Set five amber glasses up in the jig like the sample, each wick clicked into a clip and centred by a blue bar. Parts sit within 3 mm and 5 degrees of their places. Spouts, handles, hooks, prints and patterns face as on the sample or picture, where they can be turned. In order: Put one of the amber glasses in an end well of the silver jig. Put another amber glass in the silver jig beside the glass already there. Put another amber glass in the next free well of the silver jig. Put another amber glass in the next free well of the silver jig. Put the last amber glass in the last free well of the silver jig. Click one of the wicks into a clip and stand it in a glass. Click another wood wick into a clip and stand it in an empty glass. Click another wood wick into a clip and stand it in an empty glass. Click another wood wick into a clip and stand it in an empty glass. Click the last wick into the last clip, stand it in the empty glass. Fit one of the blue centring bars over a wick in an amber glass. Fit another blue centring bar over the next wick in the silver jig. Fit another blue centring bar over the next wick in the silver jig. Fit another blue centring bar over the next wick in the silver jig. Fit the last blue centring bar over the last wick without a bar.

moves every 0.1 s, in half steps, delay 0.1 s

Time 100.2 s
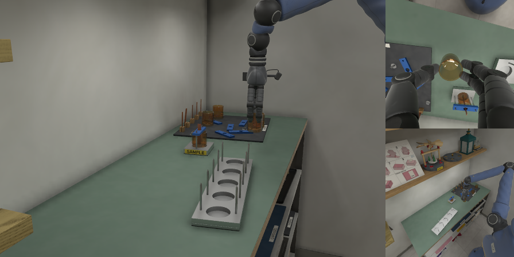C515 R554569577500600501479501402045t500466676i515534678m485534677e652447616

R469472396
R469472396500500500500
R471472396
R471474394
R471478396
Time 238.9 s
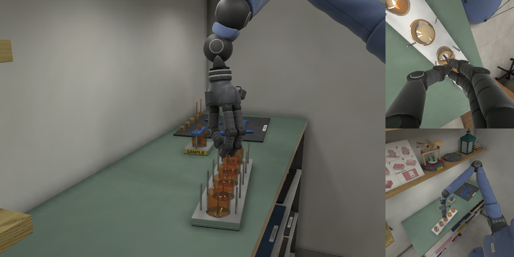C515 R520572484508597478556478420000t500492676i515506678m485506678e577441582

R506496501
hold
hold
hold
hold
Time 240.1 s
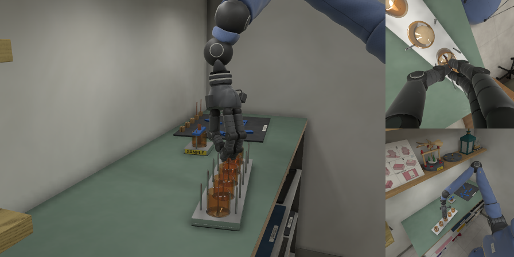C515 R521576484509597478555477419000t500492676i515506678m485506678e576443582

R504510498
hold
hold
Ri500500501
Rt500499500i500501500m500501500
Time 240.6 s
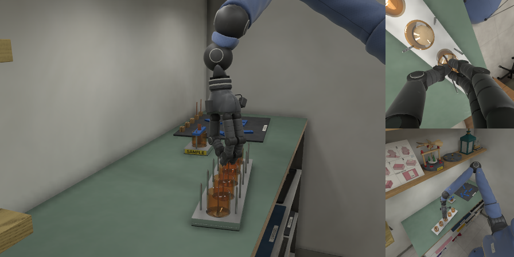C515 R521578484508597478554477419000t500492675i515506678m485506678e575444582

Rt500497500i500502500m500503500
Rt500496500i500504500m500504500
Rt500495500i500505500m500505500
Rt500495501i500505500
Rt500498501i500505500m500504500
Ri500503500
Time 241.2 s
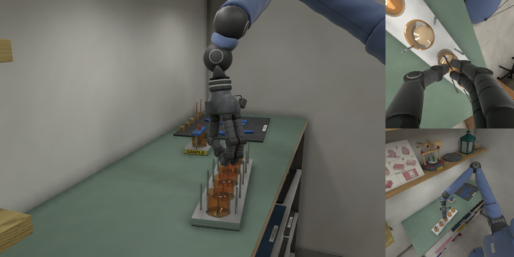C515 R521579484509597478554477419002t500487675i515511678m485511678e575444582

Rt500500501
hold
Rt500499500
Rt500499500
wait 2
R502486498
R502472500
R503450508
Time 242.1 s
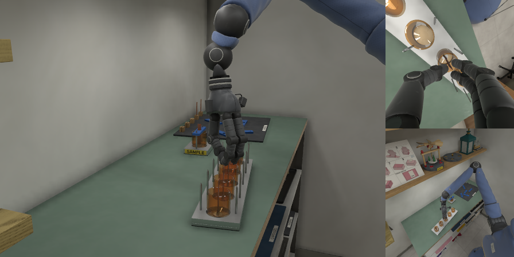C515 R521577484508597478554477419005t500486676i515513678m485513678e575444582

R503438525502500502500t500496500i500504500m500504500
R500452560504502504500
R498480594503502506500e561508553
R498496612503502506500e566514559
R498498614505502509500e567512553
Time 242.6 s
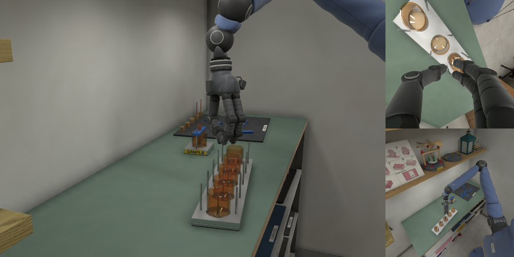C515 R520567500505598479554480418012t500482676i515517678m485517678e587442591

R498498612505502509500e566506543
R498498612505502507500
R498496614507502507500
R500498615507502507500
R498498614507502509500
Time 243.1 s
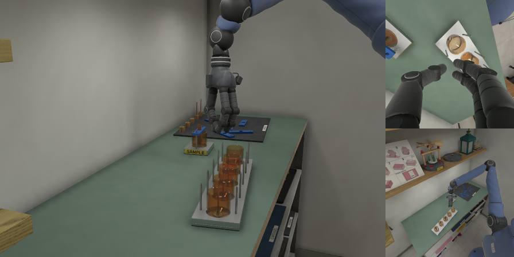C515 R519567530498598482553486417013t500482676i515517678m485517678e606443603

R498498614505502509500e559486512
R500496615505504507500
R498496612505504509500
R498496612507502509500
R498496612505502509500
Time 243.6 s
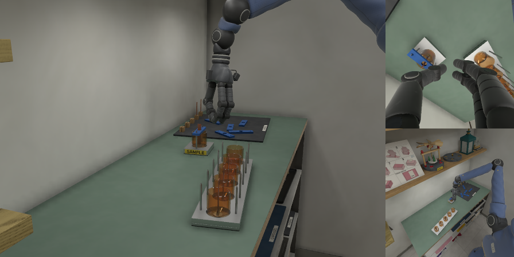C515 R518567561490598486552493415013t500482676i515517678m485517678e623440607

R498498612505502507500
R498498610505502507500
R496496610505502509500
R498496612505504509500
R498496612507504509500e516500504
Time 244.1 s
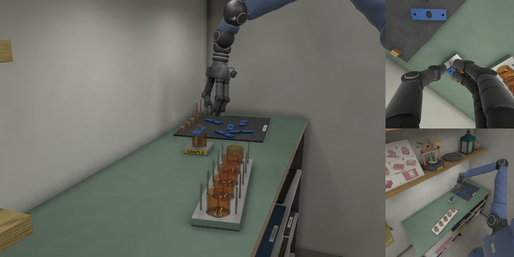C515 R516567592484598489551499414013t500482676i515517678m485517678e634439609

R498498612507502509500e510502503
R498498608505502509500
R498498612505502509500
R496496614505502509500
R496496612505504509500
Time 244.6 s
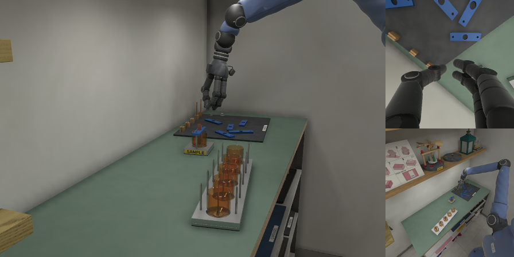C515 R515568623476597493549506413013t500482676i515517678m485517678e639439610

R496496608505504507500
R496498610505502507500
R496498610507502509500
R496498610507504509500
R496496612505504509500
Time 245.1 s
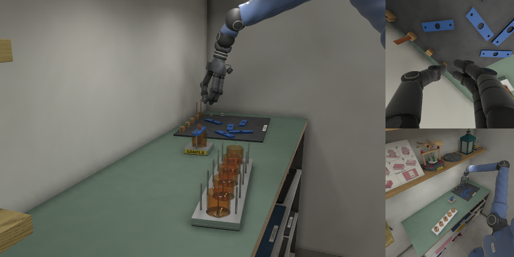C515 R514568654470595498547512412013t500482676i515517678m485517678e639444613

R496498608505502509500
R491500604505502509500
R482504595505504507500
R468510569506502505500
R461516542
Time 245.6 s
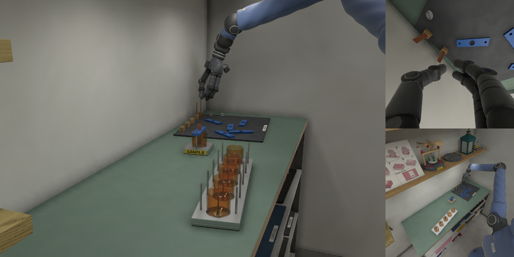C515 R510568682464593501544518412013t500482676i515517678m485517678e633452617

R466512520
R477508506
R490500499
hold
hold
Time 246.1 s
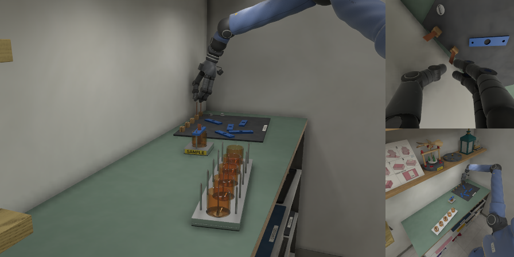C515 R504571687464593502544519412013t500482676i515517678m485517678e625457618

hold
hold
hold
hold
hold
hold
R500496498
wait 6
R498504498
R494512497
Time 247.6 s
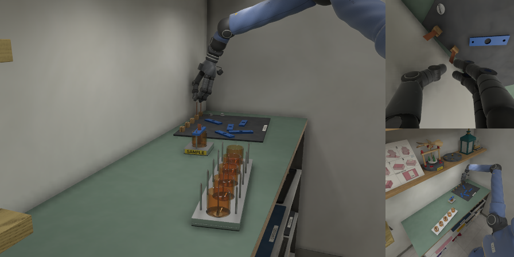C515 R504572687464593502544519412013t500482676i515517678m485517678e625457618

R494522497
R498526498
R500522498
R502514498
hold
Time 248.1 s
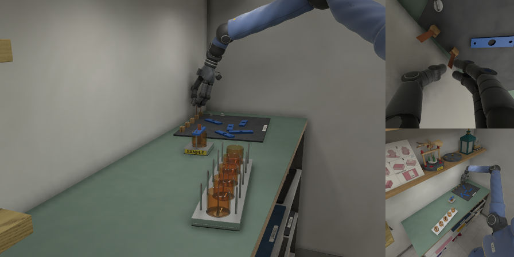C515 R502578686464593502544519412013t500482676i515517678m485517678e623461619

R502500498
hold
Rt500505500i500495500m500495500
hold
Rt500505500i500495500m500495500
Rt500505500i500495500m500495500
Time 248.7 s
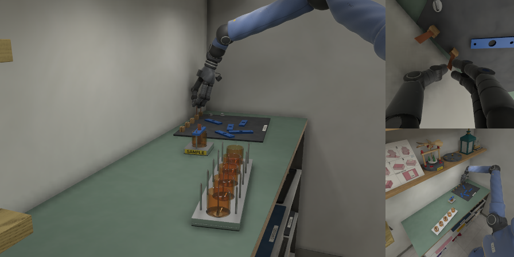C515 R502579686464593502544519412005t500486676i515513678m485513678e623461619

Rt500505500i500495500m500495500
Rt500504500i500495500m500495500
Rt500503499i500497499m500498499
hold
Rt500503498i500496498m500498499
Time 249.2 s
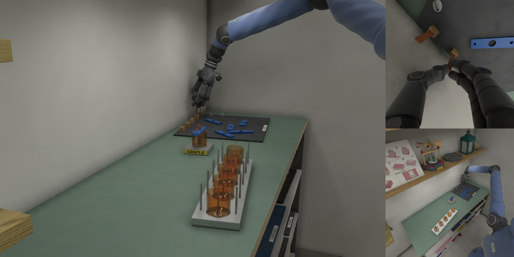C515 R502579686464593502544519412000t500491677i515509679m485507677e623461619

Rt500503499
hold
R502490498
R502480498
R502464498
R504450498
R521450494
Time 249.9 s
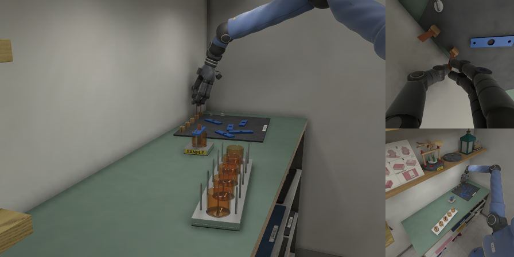C515 R503576686464593502544519412000t500491676i515509678m485506677e624460618

R545468489i500497499
R555486492498498500500
R548494499496490498500
R534498506496480496500
R523500509495472491500
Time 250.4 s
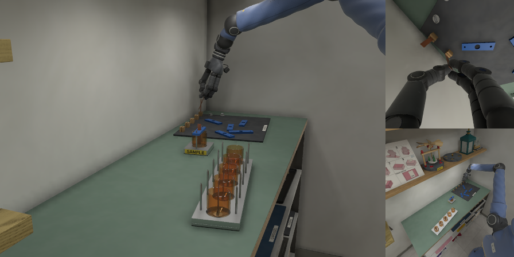C515 R512569685464593501546518413000t500492676i515507678m485506677e632453617

R519500510495466489500
R517498512497464490500
R517496514497464490500
R517496514497464490500
R516500516497464490500
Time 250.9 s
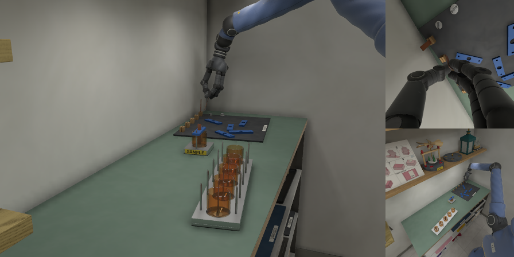C515 R518569688474596488572510431000t500492676i515507678m485506677e621452614

R516498518499464490500
R516500516501464488500
R517498514501466490500
R517498514501466490500
R516498516501464490500
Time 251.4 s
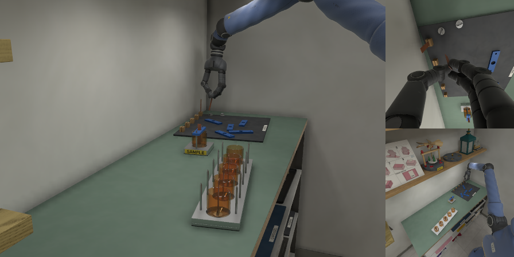C515 R522570693490598481591501458000t500492676i515507678m485506677e604455609

R514500516503464488500
R514498516503464488500
R517498514503466490500
R519498514505466490500
R519498514507464491500
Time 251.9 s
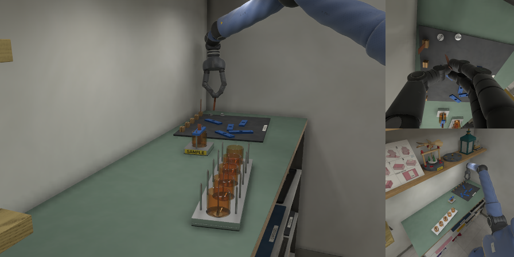C515 R526570697506598482599492490000t500492676i515507678m485506677e590460605

R519498514507464491500
R519498512507466493500
R519500512507466493500
R517498514507464493500
R519500514509464493500i500499500
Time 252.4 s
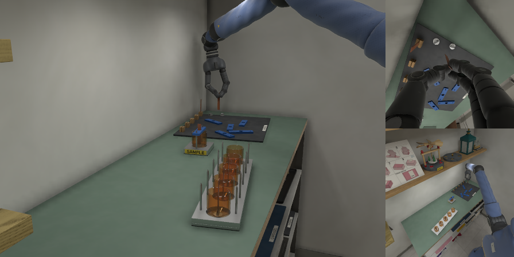C515 R531571702519598492596483522000t500492676i515507678m485506677e582460599

R519498514509466493500
R519496512509466493500
R517498510509468495500i500498499
R513498507506476497500
R510496505504486498500
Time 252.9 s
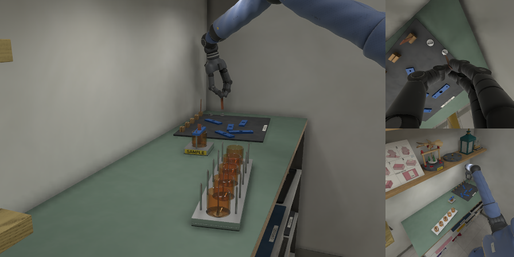C515 R535571706526596507583474550000t500492676i515508678m485506677e574457591

hold
hold
hold
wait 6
R504498500
hold
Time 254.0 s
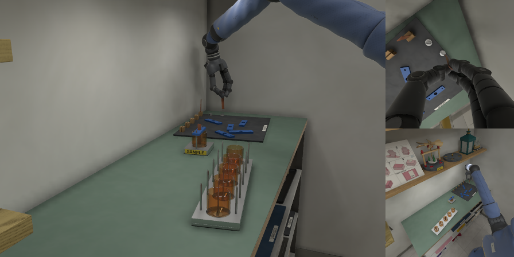C515 R536571707526596510579473555000t500492676i515507678m485506677e572457589

R504498498
hold
hold
hold
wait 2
R502502498500498502500t500507497i500495498m500496498
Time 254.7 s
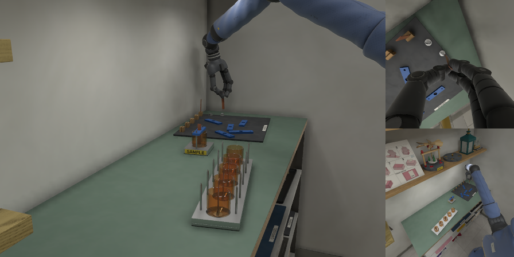C515 R536572707526596510579473555000t500492676i515507678m485506677e573457590

R502508500502498504500t500513494i500490496m500491496
R504510500501500506500t500518490i500486493m500487494
R504512498499500506500i500486493
R504512498499498506500m500488494
R504510498499498506500
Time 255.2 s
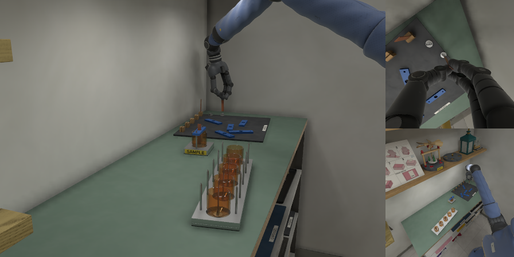C515 R536574707523597511580475555000t500495675i515506677m485504676e574456591

hold
Rm500488495
hold
Ri500486494
hold
hold
